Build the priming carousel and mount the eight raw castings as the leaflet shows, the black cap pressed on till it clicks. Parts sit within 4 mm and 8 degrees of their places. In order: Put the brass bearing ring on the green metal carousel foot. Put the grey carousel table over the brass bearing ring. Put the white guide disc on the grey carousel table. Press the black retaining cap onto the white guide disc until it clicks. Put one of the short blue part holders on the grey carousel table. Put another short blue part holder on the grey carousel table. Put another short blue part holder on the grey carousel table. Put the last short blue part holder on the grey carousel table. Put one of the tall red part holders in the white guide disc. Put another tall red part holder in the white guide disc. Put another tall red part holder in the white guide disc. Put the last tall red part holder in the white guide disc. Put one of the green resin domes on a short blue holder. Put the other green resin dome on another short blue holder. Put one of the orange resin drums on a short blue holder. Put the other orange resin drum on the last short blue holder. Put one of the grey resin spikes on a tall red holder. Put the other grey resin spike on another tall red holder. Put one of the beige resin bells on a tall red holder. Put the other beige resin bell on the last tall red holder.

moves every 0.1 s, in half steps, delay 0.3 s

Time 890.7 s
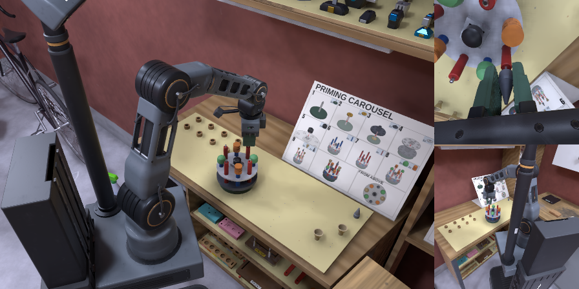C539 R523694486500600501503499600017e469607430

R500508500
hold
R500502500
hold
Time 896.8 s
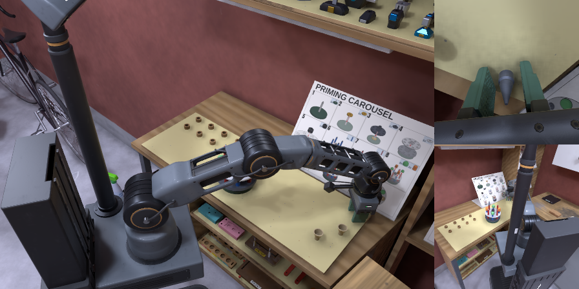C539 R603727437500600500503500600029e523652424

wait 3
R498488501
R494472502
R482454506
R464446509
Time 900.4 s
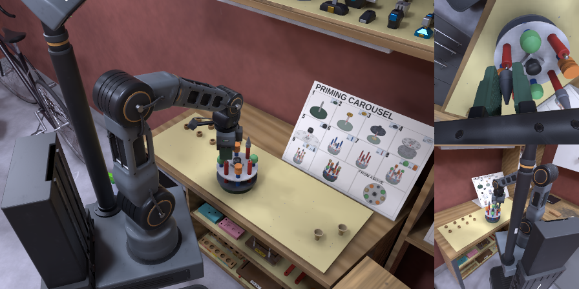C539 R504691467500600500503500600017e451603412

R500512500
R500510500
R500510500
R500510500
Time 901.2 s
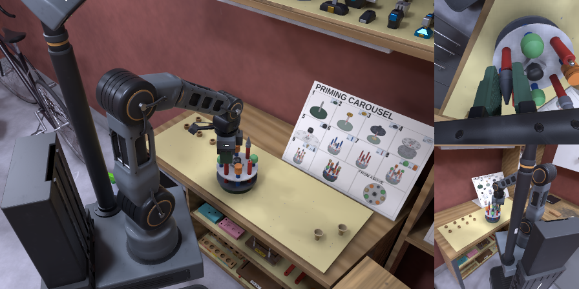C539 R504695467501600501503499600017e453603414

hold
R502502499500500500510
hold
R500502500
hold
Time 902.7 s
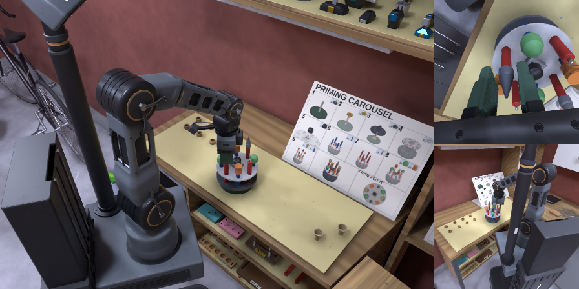C539 R504693467501600501503499600027e452603413

R575500443
R578530441
R578548438
R578552438
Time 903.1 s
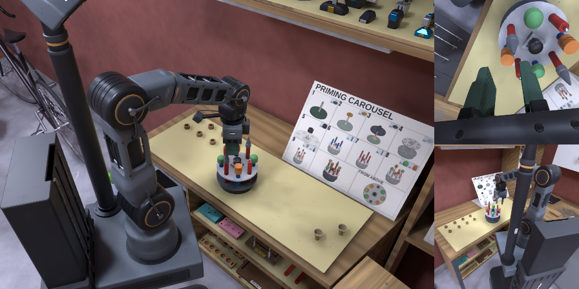C539 R511681462501600501503499600036e449603410

R577554439
R577554439
R577554439
R577554439
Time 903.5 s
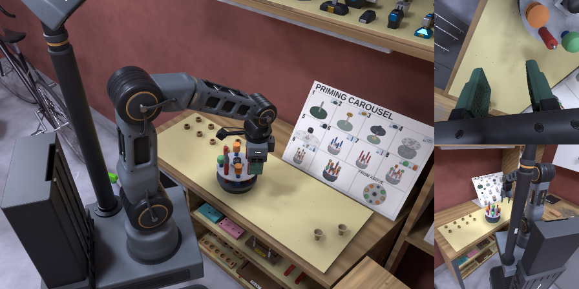C539 R527689450500600501503499600046e458604416

R578552441
R580552439
R578554438
R575554440
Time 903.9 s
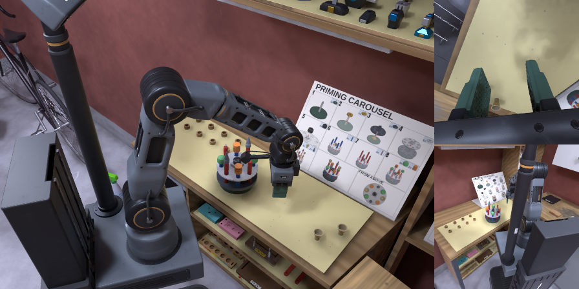C539 R543700437500600501503499600046e473606418

R566546447
R553538457498500501500
R539528468
R525520481
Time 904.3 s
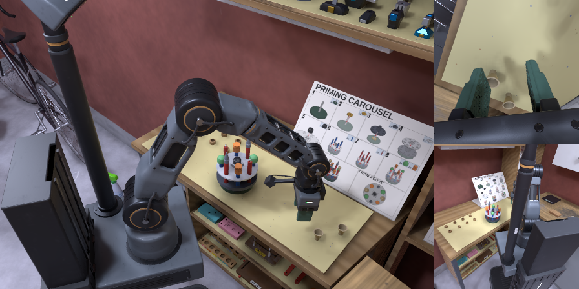C539 R560711425500600501503499600046e490613417

R513510490
hold
hold
hold
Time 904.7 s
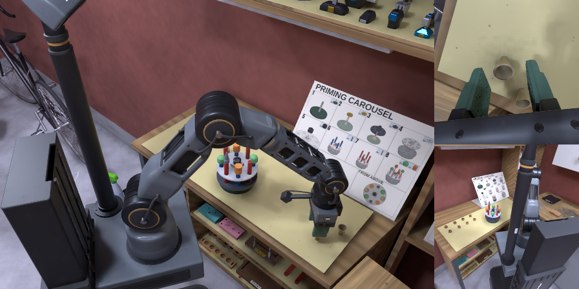C539 R569717418499600500503500600046e499619415

R502512499
R502524499
R500532497
R500532497
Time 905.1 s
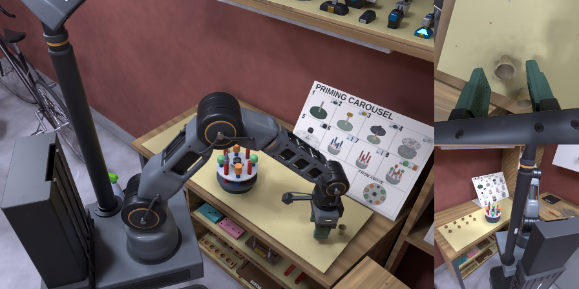C539 R569718417500600500503500600046e499620414

R500526500
R500518500
hold
hold
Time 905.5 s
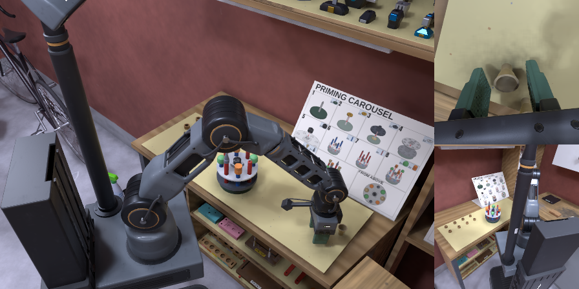C539 R569724417500600500503500600046e502622414

R500500500500500497468
hold
R500500500500500500500
hold
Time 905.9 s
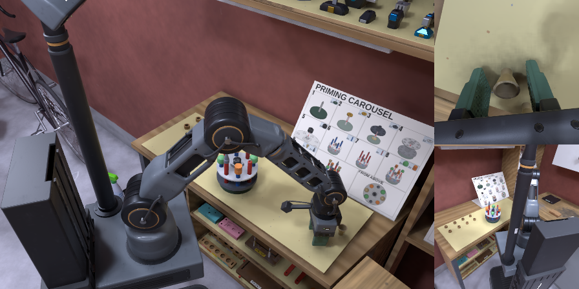C539 R569726417500600500503500600046e503623414

hold
hold
hold
hold
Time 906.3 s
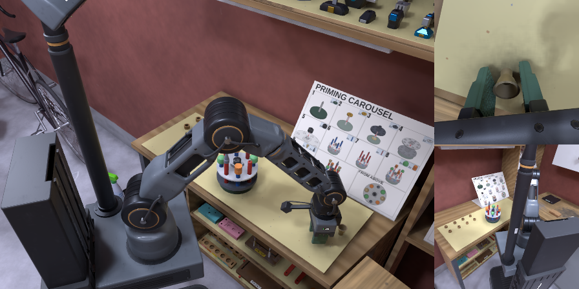C539 R569726417500600500503500600028e503623414

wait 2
R496490505
R491478512
R478466524
R465460537
R452452552
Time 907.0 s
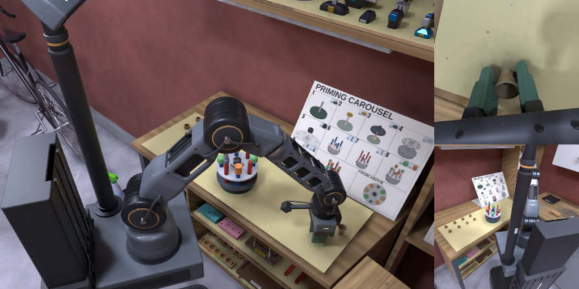C539 R569725417500600500503500600026e503622415

R442448562
R438448567
R437450569
R435450570
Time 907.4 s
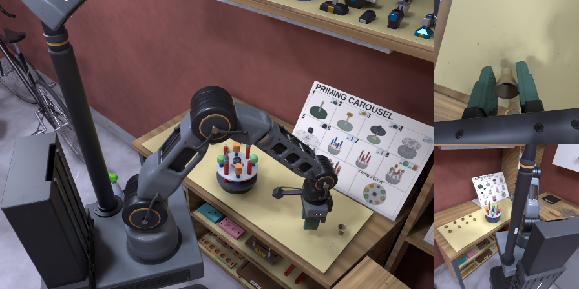C539 R562717425501600500503500600026e494616417

R435450570
R435450570
R438450570
R438450570
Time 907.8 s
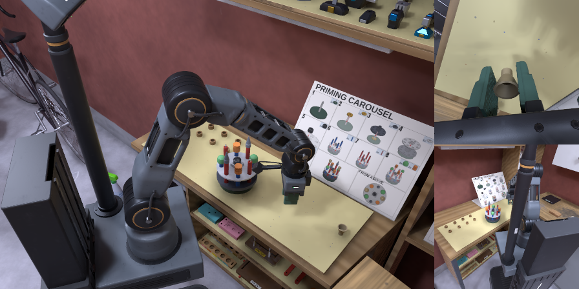C539 R549706439501600500503500600026e480609420

R437452569
R443458564
R451468555500500500500
R464484542
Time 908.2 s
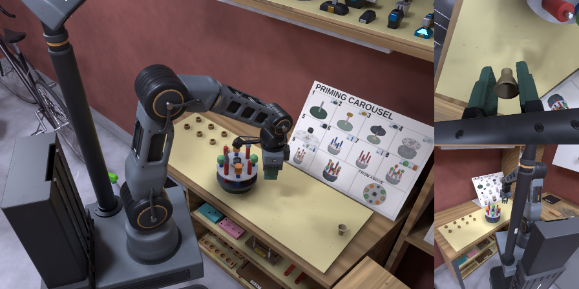C539 R535695454501600500503500600026e468605420

R475500529
R488506514
hold
hold
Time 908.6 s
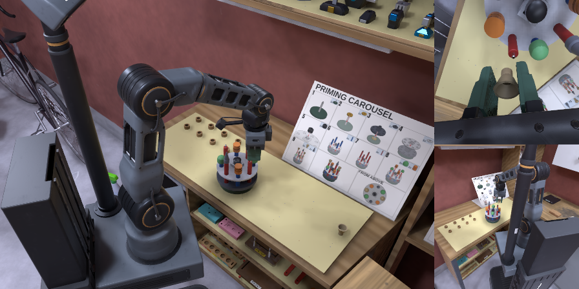C539 R524689465501600500503500600026e461604419

R500500500
hold
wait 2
R502504499
R502510499
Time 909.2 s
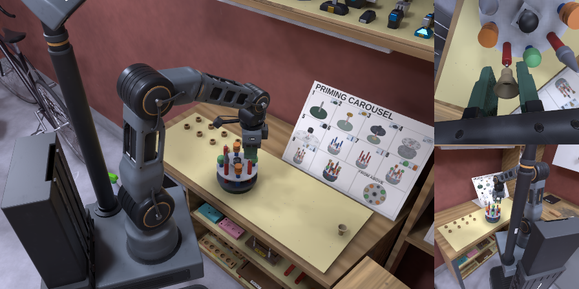C539 R522689467501600500503500600026e461604420

R502512499
R500510500
R500510500
R500510500
R500510500
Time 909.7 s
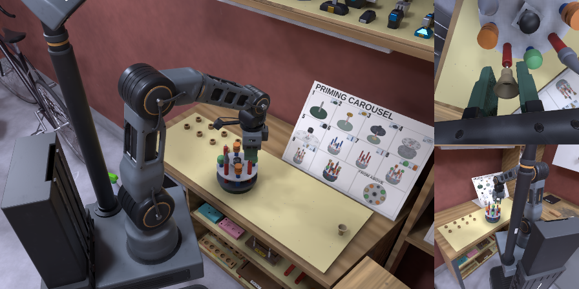C539 R523691467501600500503500600026e462604420

R500510500
R500510500
R501510502
hold
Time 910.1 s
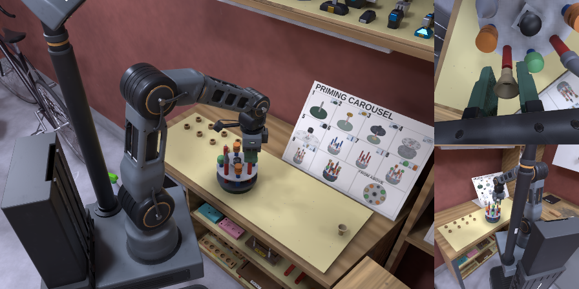C539 R523693467501600500503500600026e463604421

hold
hold
R500502497500500503511
hold
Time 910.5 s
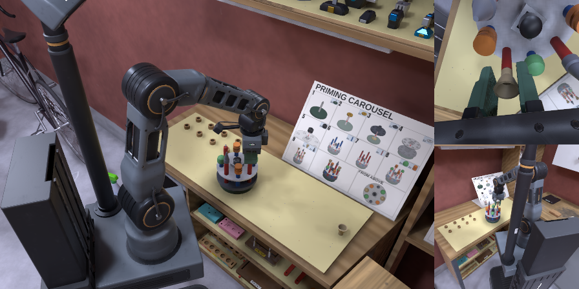C539 R523695467501600500503500600026e463605422

R500502500500500500500
hold
hold
hold
hold
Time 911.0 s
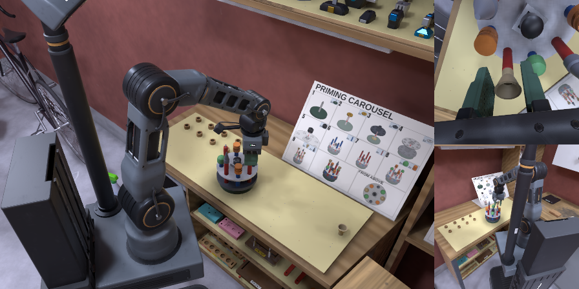C539 R523695467500600500503500600037e464605422

hold
R500486500
R502468499
R505446496
R514438489500500500509
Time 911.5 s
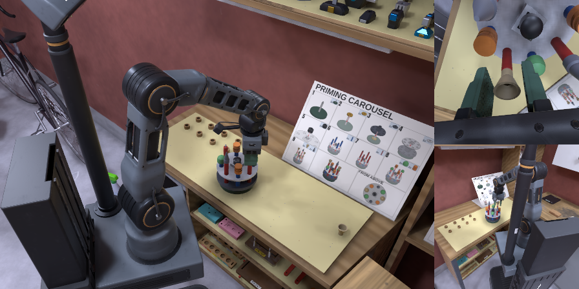C539 R523695467500600500503500600037e464605422

R539458472
R566486455
R577516446
R576536445
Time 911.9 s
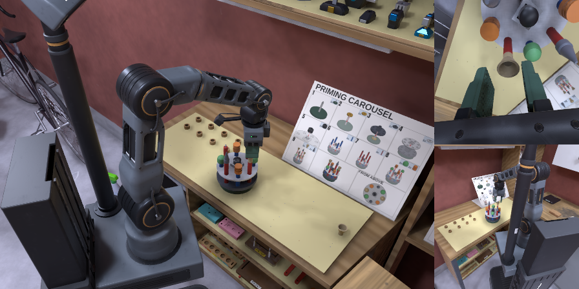C539 R524685466500600500503500600037e461604419

R574546446
R574548446500500500500
R574550446
R574550446
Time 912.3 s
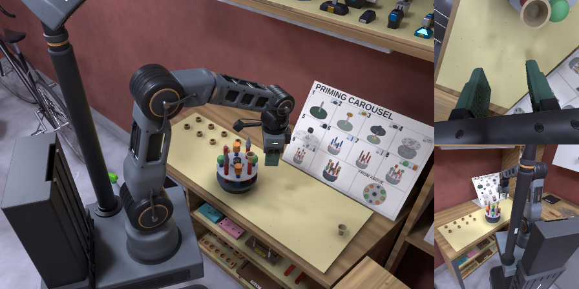C539 R539687456500600500503500600046e468605421

R574548446
R573548447
R573550447
R576550447
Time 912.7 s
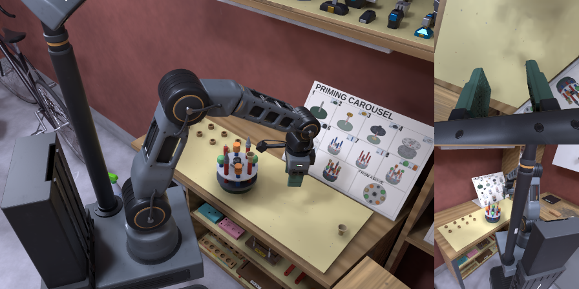C539 R555697444499600500503500600046e482610422

R576548447
R573548447
R563542454
R552536463
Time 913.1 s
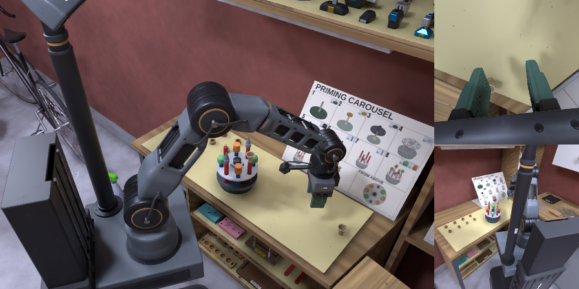C539 R570707433499600500503500600046e496618420

R536526475
R522516483
R511508492
hold
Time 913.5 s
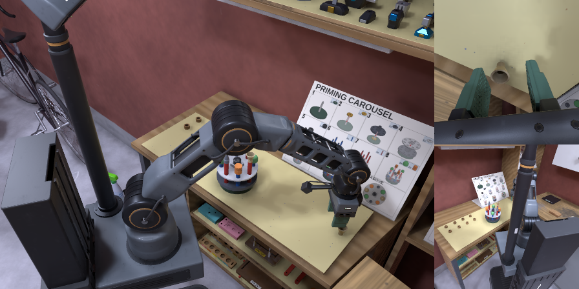C539 R584715424499600500503500600046e508628417

hold
hold
R502512499
R502524499
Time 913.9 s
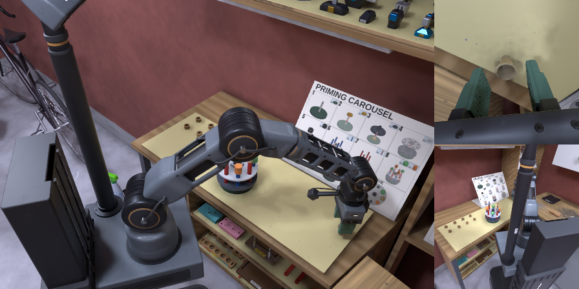C539 R587718421500600500503500600046e511631416

R502532499
R500530500
R500524500
R500516500
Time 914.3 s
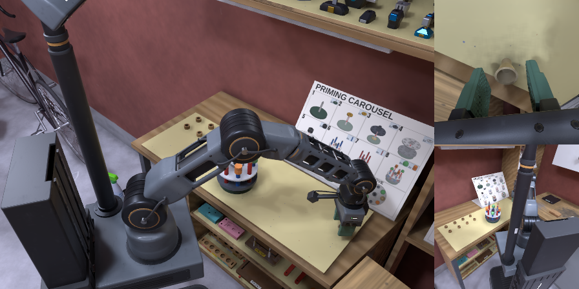C539 R587721421500600500503500600046e512632416

R500508500
hold
hold
R500500500500500500468
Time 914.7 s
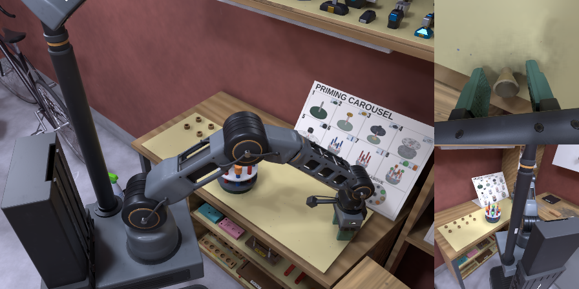C539 R587726421500600500503500600046e514634416

hold
hold
hold
hold
hold
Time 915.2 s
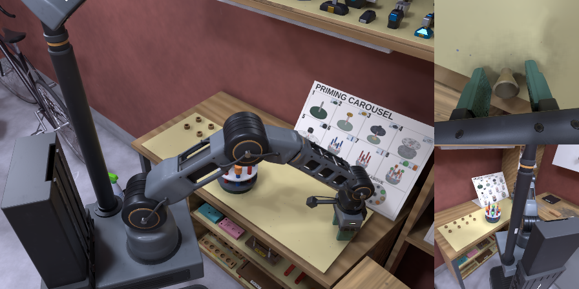C539 R587726421500600500503500600039e514634416

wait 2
R500488500
R498472501
R495454504
R487440510
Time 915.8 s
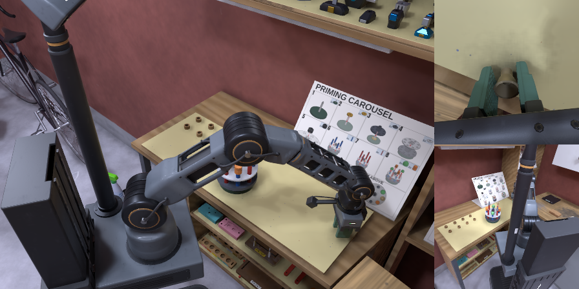C539 R587726421500600500503500600026e514634416

R470428523
R452426539
R438436550
R430448556
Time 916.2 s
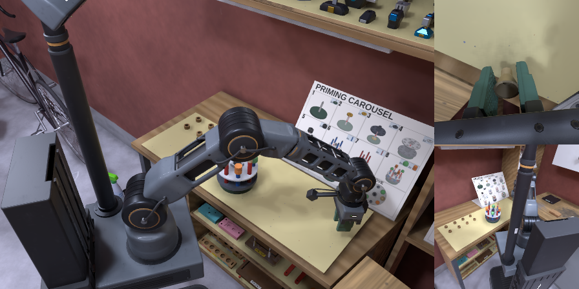C539 R586717422500600500503500600026e510630417

R424458558
R420462561
R422464562
R422464562
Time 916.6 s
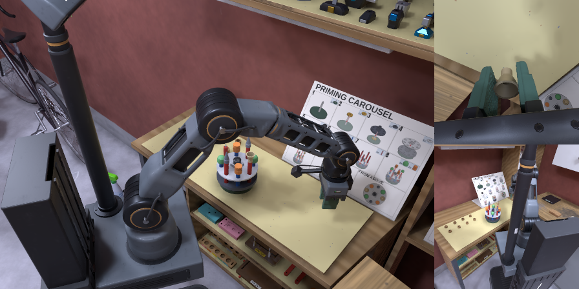C539 R574703432500600500503500600026e497618420

R422464562
R420462561
R423462561
R422464562
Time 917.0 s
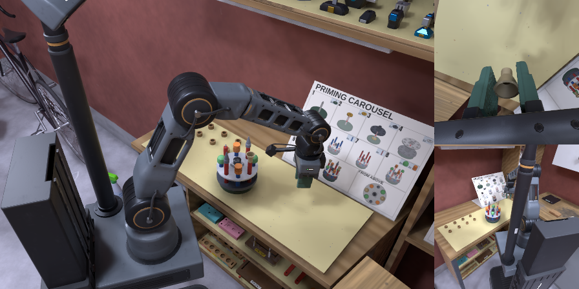C539 R557695444500600500503500600026e483610422

R422464562
R422464562
R422464562
R422462562
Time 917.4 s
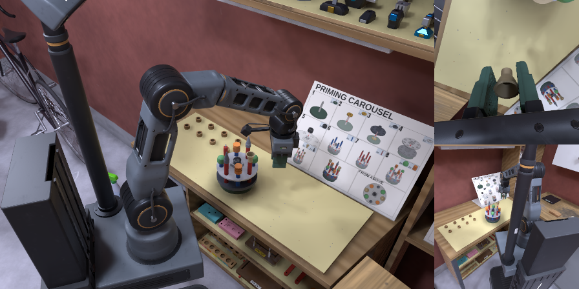C539 R540687457500600500503500600026e470606422

R422462562
R423468561498500501500
R425488560
R430512556
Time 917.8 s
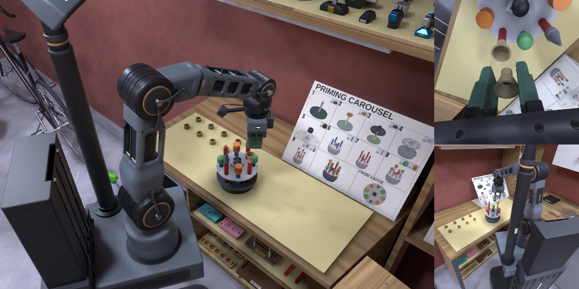C539 R524680470500600500503500600026e460604419

R450542540
R473560523
R490558510
R497544502
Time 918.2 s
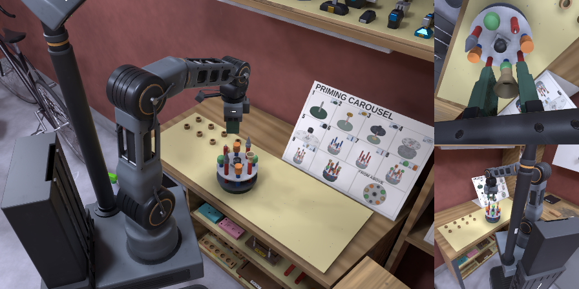C539 R508677482500600499503501600026e457604419

R498524501
hold
R500502500
hold
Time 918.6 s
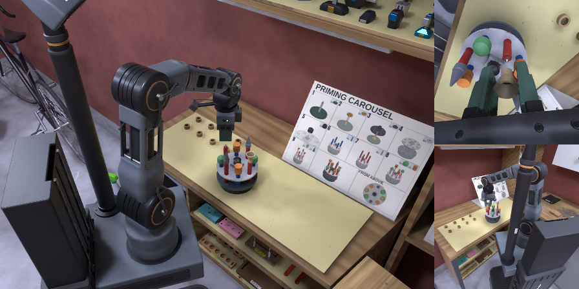C539 R504688485500600499503501600026e459604422

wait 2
R500502500
R500506500502500499500
R500508500
R500510500503500500500
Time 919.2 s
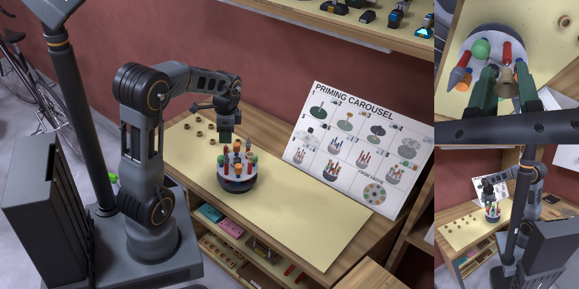C539 R504689485500600500503500600026e459604423

R500512500
R502512499
R502510499
R500510500
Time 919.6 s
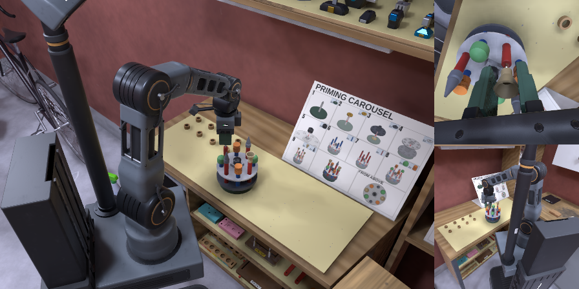C539 R504691485500600501503499600026e459604423

R500510500
R500510500
R500508500
hold
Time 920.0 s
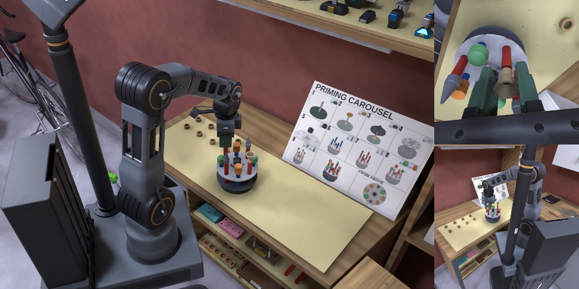C539 R504693485500600501503499600026e460604424

hold
hold
R500500500500500500512
hold
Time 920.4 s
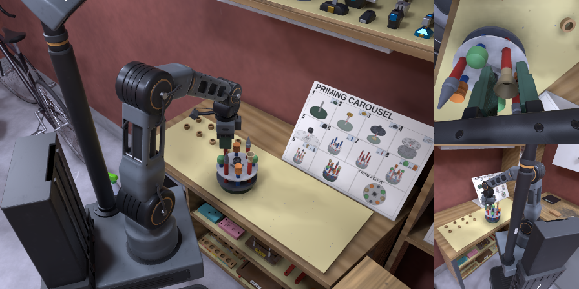C539 R504695485500600501503499600026e460605424

hold
hold
hold
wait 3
R500486500
